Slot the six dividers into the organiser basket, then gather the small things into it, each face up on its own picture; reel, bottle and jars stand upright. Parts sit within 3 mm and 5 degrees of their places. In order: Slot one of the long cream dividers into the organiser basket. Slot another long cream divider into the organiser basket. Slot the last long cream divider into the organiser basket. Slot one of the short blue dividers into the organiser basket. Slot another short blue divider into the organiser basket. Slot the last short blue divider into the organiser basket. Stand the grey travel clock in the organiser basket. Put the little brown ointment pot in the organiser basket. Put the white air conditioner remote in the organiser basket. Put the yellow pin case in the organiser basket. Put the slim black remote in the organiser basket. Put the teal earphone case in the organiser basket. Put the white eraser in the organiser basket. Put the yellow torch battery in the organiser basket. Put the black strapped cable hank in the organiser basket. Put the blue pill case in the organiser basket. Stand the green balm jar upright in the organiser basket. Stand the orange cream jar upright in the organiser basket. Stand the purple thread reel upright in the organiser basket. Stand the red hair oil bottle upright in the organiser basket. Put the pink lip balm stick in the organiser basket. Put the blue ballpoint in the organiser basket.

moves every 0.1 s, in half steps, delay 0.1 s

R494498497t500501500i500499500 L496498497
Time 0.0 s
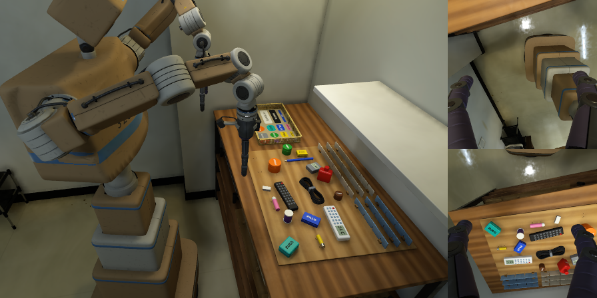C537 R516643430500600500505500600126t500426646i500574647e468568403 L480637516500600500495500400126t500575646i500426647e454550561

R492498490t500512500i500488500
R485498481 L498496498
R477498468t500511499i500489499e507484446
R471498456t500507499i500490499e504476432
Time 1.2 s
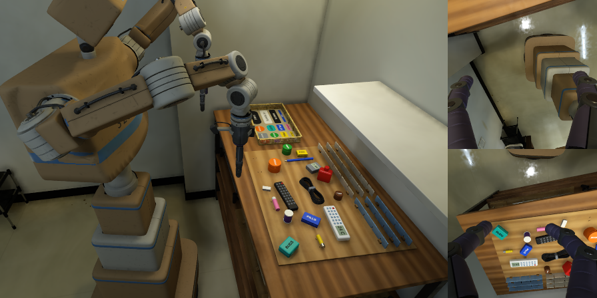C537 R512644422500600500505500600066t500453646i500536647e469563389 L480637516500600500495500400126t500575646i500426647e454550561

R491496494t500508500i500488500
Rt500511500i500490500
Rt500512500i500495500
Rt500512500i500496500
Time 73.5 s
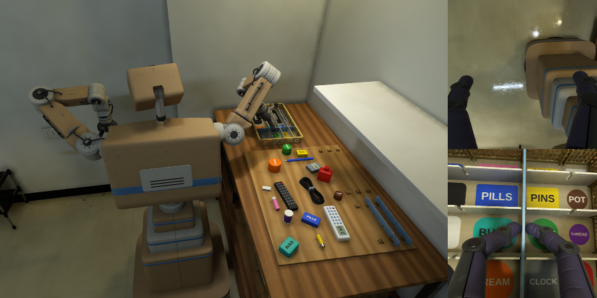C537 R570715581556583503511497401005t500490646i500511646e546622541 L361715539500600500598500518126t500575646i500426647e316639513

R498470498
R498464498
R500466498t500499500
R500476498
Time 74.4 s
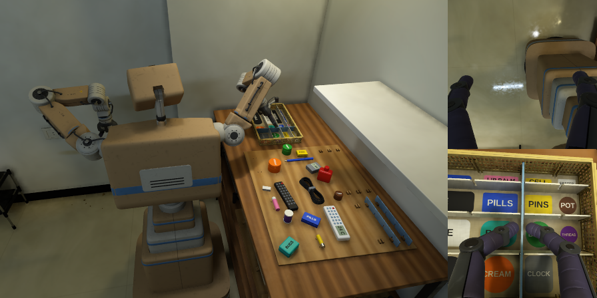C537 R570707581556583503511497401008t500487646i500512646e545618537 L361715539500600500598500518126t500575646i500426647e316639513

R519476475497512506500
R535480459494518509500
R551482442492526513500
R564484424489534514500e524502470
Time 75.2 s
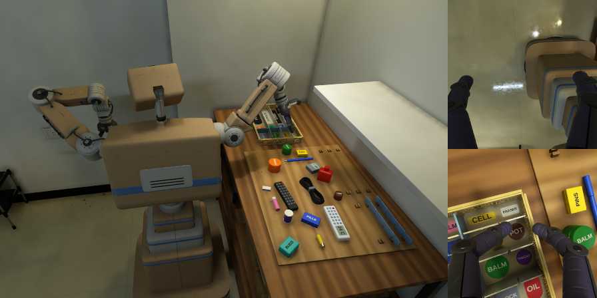C537 R590701558539589476476484404026t500478646i500521646e552617527 L361715539500600500598500518126t500575646i500426647e316639513

R574494413479536504500e501524539
R576494412477534502500e505538552
R574494413476530500500e510554559
R572496415476526498500e516566562
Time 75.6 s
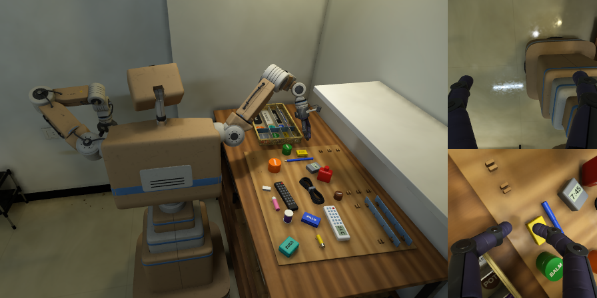C537 R604700542526586456455470416026t500478646i500521646e553622534 L361715539500600500598500518126t500575646i500426647e316639513

R566492424476520498500
R558488433480512499500
R560482433483508493500
R561476431488508486500
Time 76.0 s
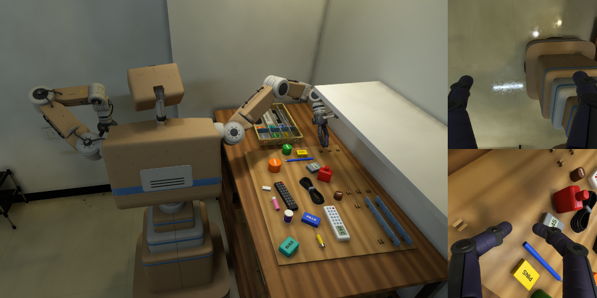C537 R621699522515575436440456433026t500478646i500521646e558637544 L361715539500600500598500518126t500575646i500426647e316639513

R556474433493514481500
R551478440496518479500
R541484450497518481500
R529488464498514486500
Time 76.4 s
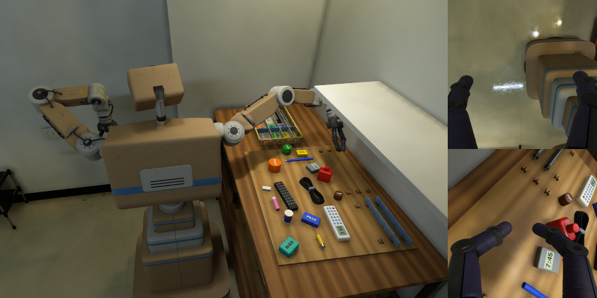C537 R633695510517570430430459442026t500478646i500521646e565647541 L361715539500600500598500518126t500575646i500426647e316639513

R514492480500508490500
hold
hold
hold
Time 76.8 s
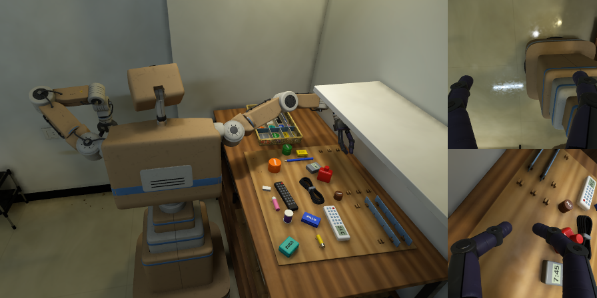C537 R639693504517568428422465449026t500478646i500521646e568652538 L361715539500600500598500518126t500575646i500426647e316639513

hold
R496496497
hold
hold
hold
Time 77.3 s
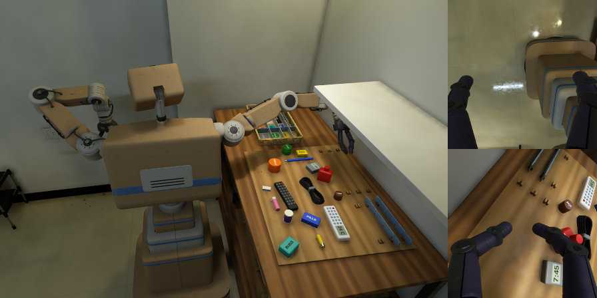C537 R639693504517568428422465448026t500478646i500521646e568651539 L361715539500600500598500518126t500575646i500426647e316639513

B496500500
B484500500
B469499500
B456499500
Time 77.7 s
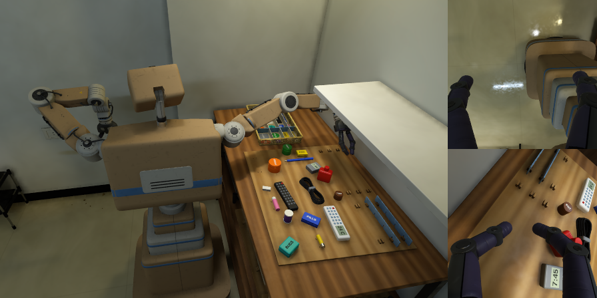C537 R639693500517567428422465449026t500478646i500521646e569651536 L362715535500600499598500518126t500575646i500426647e316639510

R497498493 B449499500
B448499500
B456500500
B469500500
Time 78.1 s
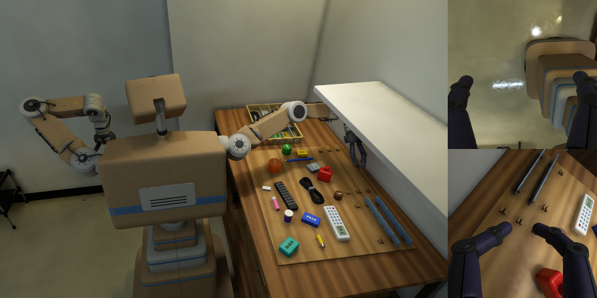C537 R644693477517568429422465448026t500478646i500521646e573651515 L367715513500600500598500518126t500575646i500426647e321639489

B483500500
hold
hold
hold
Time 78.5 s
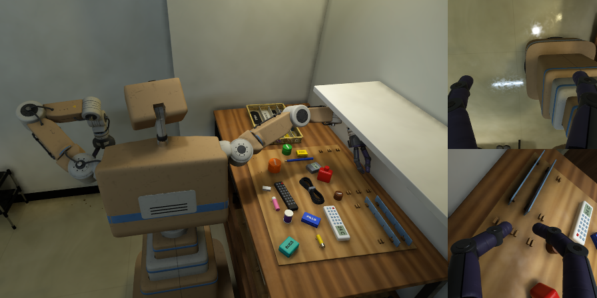C537 R645693472517568428422465448026t500478646i500521646e574651507 L368715507500600500598500518126t500575646i500426647e322639481

hold
hold
hold
hold
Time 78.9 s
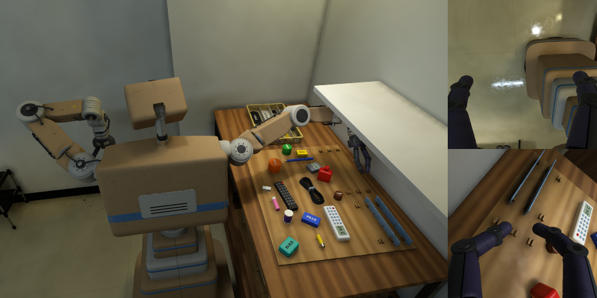C537 R645693472517568428422465448026t500478646i500521646e574651507 L368715508500600500598500518126t500575646i500426647e322639481

R495498485
R493502470502502498500
R493504458505506495500
R497508447505508495500
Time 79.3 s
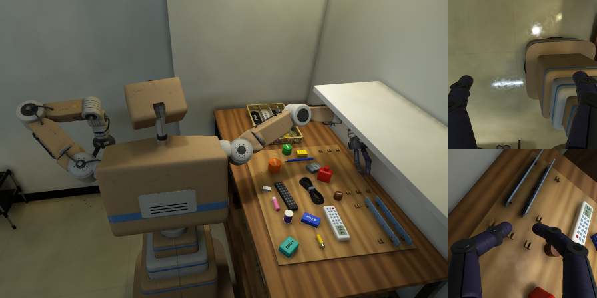C537 R644694469517568429421466449026t500478646i500521646e574649505 L368715508500600500598500518126t500575646i500426647e322639481

R502512431507512493500
R507514422510518490500
R510516417513522486500
R511516415515526484500
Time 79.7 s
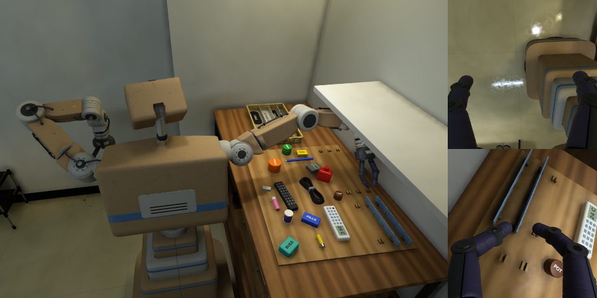C537 R645697455514572432415474455026t500478646i500521646e579646495 L368715508500600500598500518126t500575646i500426647e322639481

R509514416515528482500
R505512426513526482500
R503508436513524484500
R502508441513524486500
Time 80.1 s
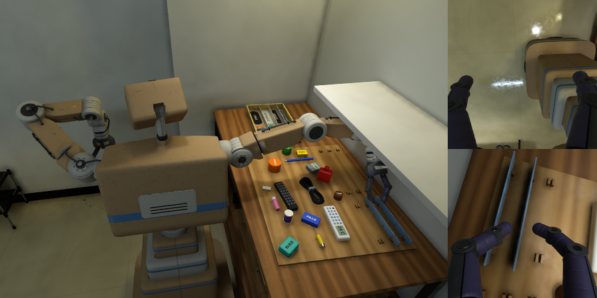C537 R648701438510578438405489471026t500478646i500521646e584649482 L368715508500600500598500518126t500575646i500426647e322639481

R500508453508518489500
R500510464506514491500
R500510476503508494500
R500512488502504498500
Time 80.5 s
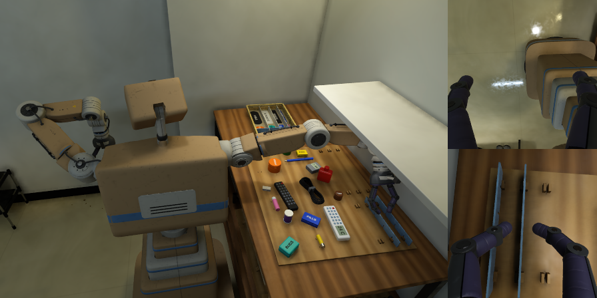C537 R648704428508582443401499484026t500478646i500521646e585651474 L368715508500600500598500518126t500575646i500426647e322639481

R499508496
hold
R498498498
hold
R498500498t500504500i500495500
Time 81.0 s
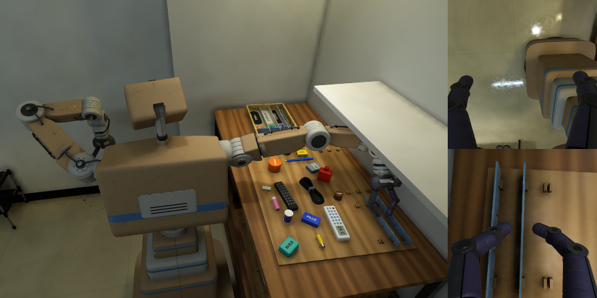C537 R648706427507582444401500486026t500478646i500521646e586652473 L368715508500600500598500518126t500575646i500426647e322639481

R498516498500500498500
R499530496t500504500
R499528496t500504500i500495500
R498520498t500504500i500495500
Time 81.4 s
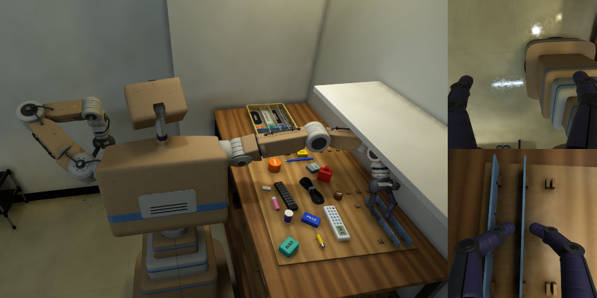C537 R649711426508583444401500486017t500483646i500516646e586653472 L368715508500600500598500518126t500575646i500426647e322639481

R496510499t500504500i500495500
Rt500504500i500495500
R498496498t500504500i500495500
Rt500504500i500495500
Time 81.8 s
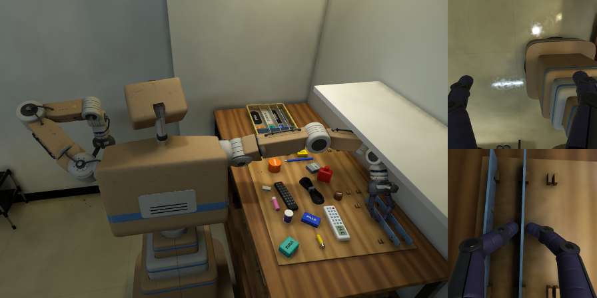C537 R648713427508582444401500486008t500487646i500512647e586653471 L368715508500600500598500518126t500575646i500426647e322639481

Rt500504500i500495500
Rt500504500i500495500
Rt500503499i500494498
Rt500511494i500481489
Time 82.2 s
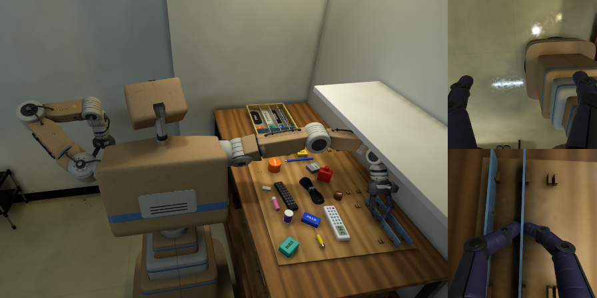C537 R648713427508582444401500486000t500491646i500507647e586653471 L368715508500600500598500518126t500575646i500426647e322639481

R498496498t500520488i500470480
R498480498t500522487i500467477
R498464498t500522487
R498458500
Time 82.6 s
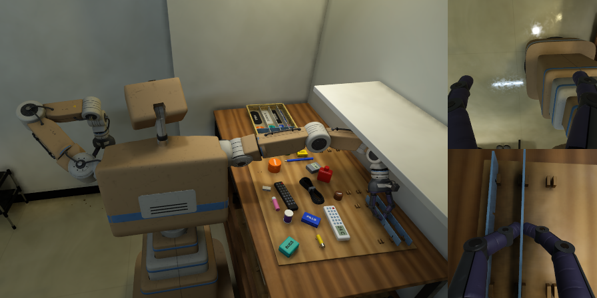C537 R648712427508582444401500486000t500492645i500506646e586653472 L368715508500600500598500518126t500575646i500426647e322639481

R498458500t500521488
R498472500
hold
hold
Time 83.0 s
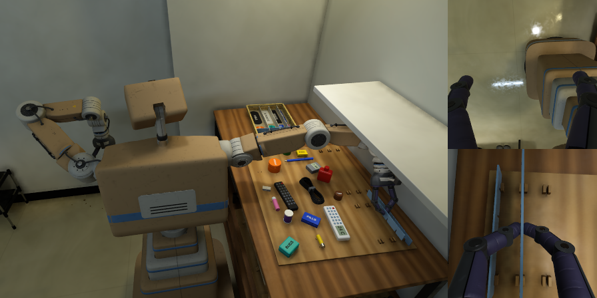C537 R648704427508582444401500486000t500493645i500506646e585650473 L368715508500600500598500518126t500575646i500426647e322639481

hold
B503500500
B513500500
B524500499
B532500499
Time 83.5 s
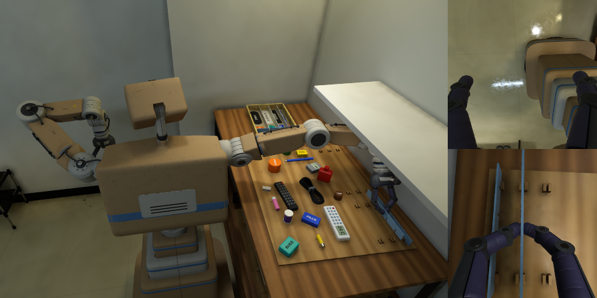C537 R648704428508583444401500486000t500493645i500506646e585650475 L368715508500600500598500518126t500575646i500426647e322639483

B531500500
R498496498 B524500500
B511500500
hold
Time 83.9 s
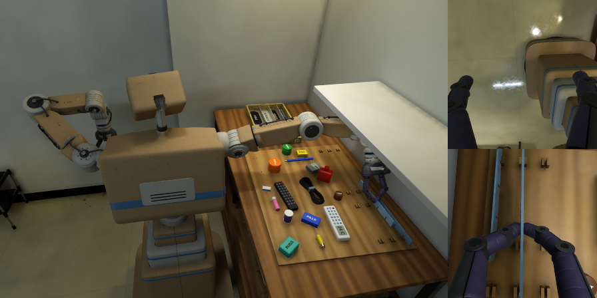C537 R646704441508582444401500486000t500493645i500506646e583650487 L365715522500600499598500518126t500575646i500426647e320639496

hold
hold
hold
R498494512497496504500
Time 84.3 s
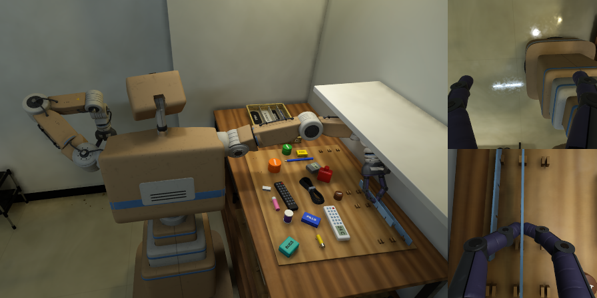C537 R646704441508583444401500486000t500493645i500506646e583650488 L365715523500600500598500518126t500575646i500426647e319639496

R498490524497490508500
R497488540494482511500
R495486554494476513500
R494484570491470517500 L498498498
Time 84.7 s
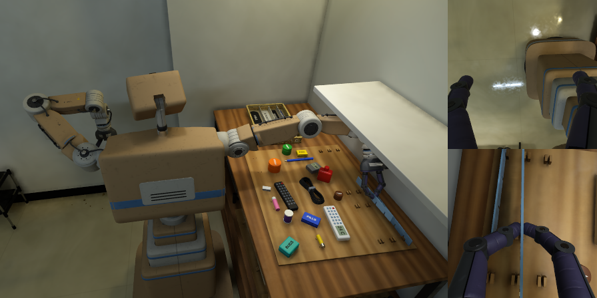C537 R646703446508581443402496481000t500493645i500506646e582650492 L365715523500600500598500518126t500575646i500426647e320639496

R494484582490466521500
R492486594488464522500
R488490602488460522500
R486494615488456522500
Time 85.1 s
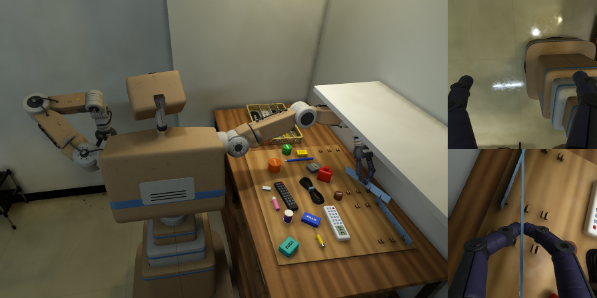C537 R644700465512577437412479457000t500493645i500505646e578646504 L365715523500600500598500518126t500575646i500426647e320639496

R483498621488456520500
R477502622491462517500
R470502623498466512500
R460502615508476501500
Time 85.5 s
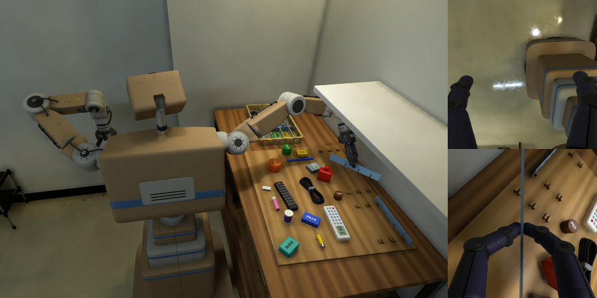C537 R641700488520573435432463437000t500493645i500505646e569643520 L365715523500600500598500518126t500575646i500426647e320639496

R447500606518486491500
R437498593529498483500
R431496579538504480500
R426492574540502481500
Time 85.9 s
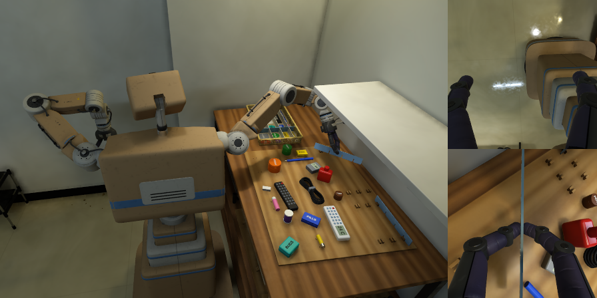C537 R630701515533578446441472424000t500493645i500505646e560632523 L365715523500600500598500518126t500575646i500426647e320639496

R425486570537496484500
R421482571537486488500e489454435
R412480576534476490500e491462437
R408478573526466492500e496478455
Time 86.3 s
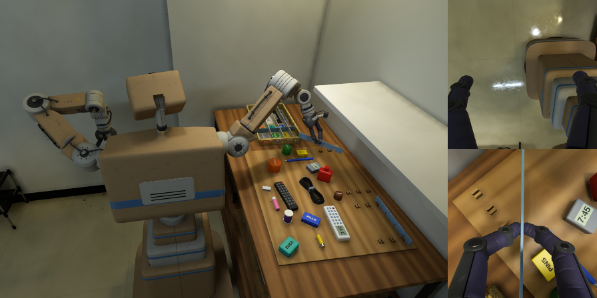C537 R615700531543584468441500419000t500493645i500505646e557617508 L365715523500600500598500518126t500575646i500426647e320639496

R403478579519458493500e490482474
R403490577507454495500e489494506
R402500574495450495500e482498533
R412512564484452499500e475500550
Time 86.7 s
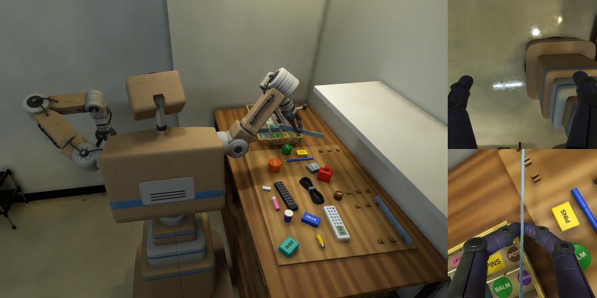C537 R592695551554584500470519406000t500493645i500505646e555613502 L365715523500600500598500518126t500575646i500426647e320639496

R424518550477456502500e480508555
R438520540477462504500e483512552
R452518530483470505500
R470516519489482504500
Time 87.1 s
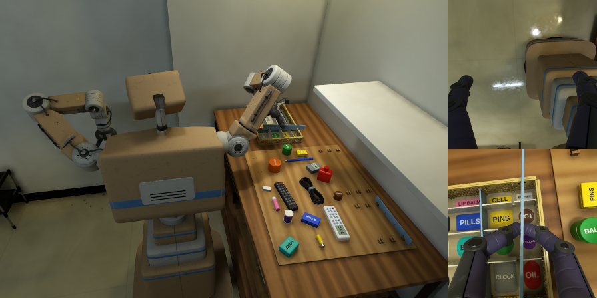C537 R575698563554584506503505400000t500493645i500505646e550614513 L365715523500600500598500518126t500575646i500426647e320639496

R484516507494492501500
R494510501498496502500
hold
hold
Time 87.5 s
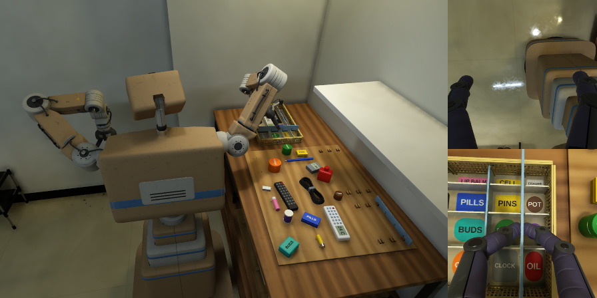C537 R571702566553585506511500401000t500493645i500505646e548615517 L365715523500600500598500518126t500575646i500426647e320639496

hold
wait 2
R502496498
hold
hold
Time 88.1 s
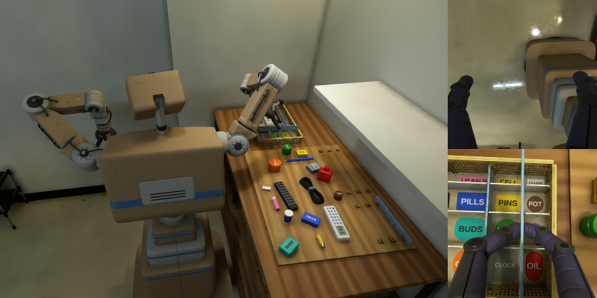C537 R571702566552585506512500401000t500493645i500505646e548615517 L365715523500600500598500518126t500575646i500426647e320639496

hold
R500498498
R505502497498502500500
R505504495496504499500
R503504494
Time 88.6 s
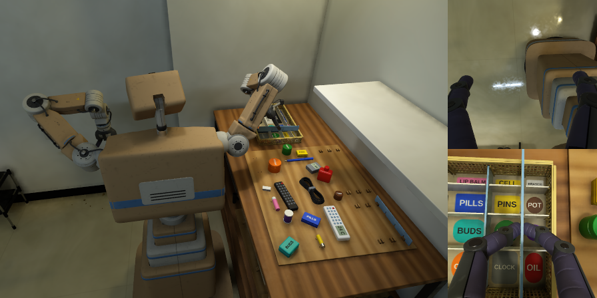C537 R572703566552585505511499401000t500493645i500505646e548615517 L365715523500600500598500518126t500575646i500426647e320639496

R501504496
R500506498
R500506498
R502504498
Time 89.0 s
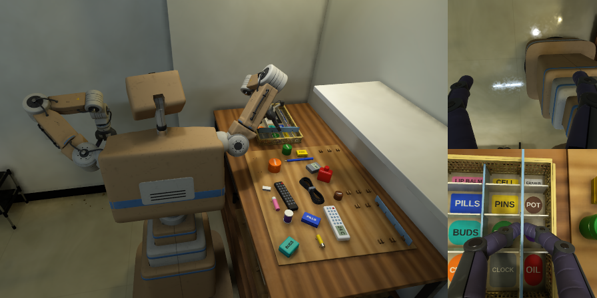C537 R572704565552585504510498401000t500493645i500505646e548616518 L365715523500600500598500518126t500575646i500426647e320639496

R504504499500500498500
R502506498501500496500
R498508498501500494500
R496508497501500494500
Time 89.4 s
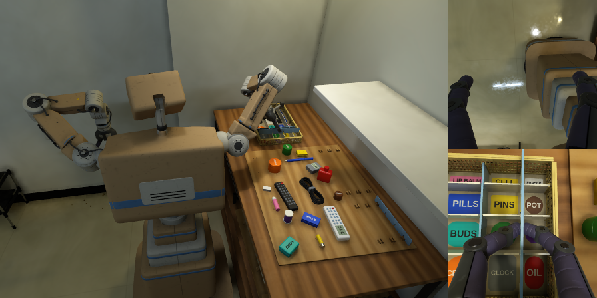C537 R573706565553584504510498401000t500493645i500505646e548617520 L365715523500600500598500518126t500575646i500426647e320639496

R496508497501498494500e501512516
R498508498e508516514
R498510498500500500500e506512511
R498510498e502512511
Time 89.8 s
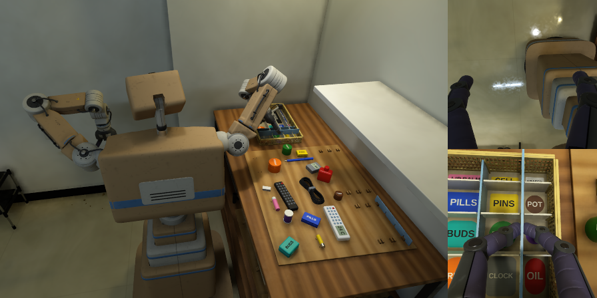C537 R572709565557582505511498401000t500493645i500505646e549619522 L365715523500600500598500518126t500575646i500426647e320639496

R498508498e503510509
R498508498
R500508498
R500508498
